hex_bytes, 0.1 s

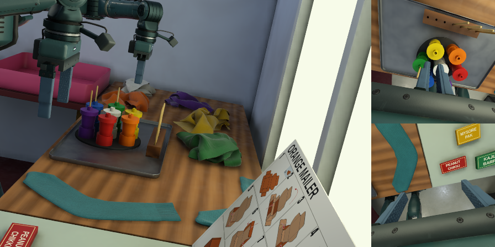R -199 259 908, 0 100 0, -4 0 -100, 110. L -89 315 1534, -1 100 -1, -2 -1 -100, 14. Base. Camera 1292, 5 27 96, 98 -18 0

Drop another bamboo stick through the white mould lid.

8008008008008008000008E187A81E800800800E07800800800
